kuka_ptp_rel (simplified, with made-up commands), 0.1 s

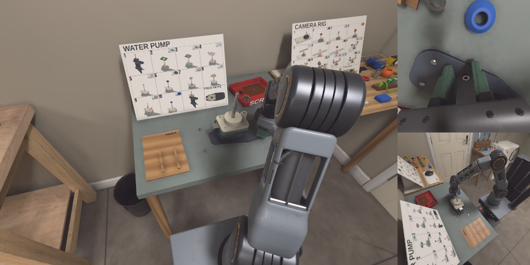R joints 30 23 107 0 50 -75, 437 -221 28, 0 0 -100, -70 72 0, 26. Torso joints 424. Base. Head -14 49. Camera 16 147 590, 64 -16 -75, -25 -97 0

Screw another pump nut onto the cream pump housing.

PTP_REL {A1 0.07, A2 0.02, A3 0.05, A4 0.00, A5 -0.07, A6 -0.07}
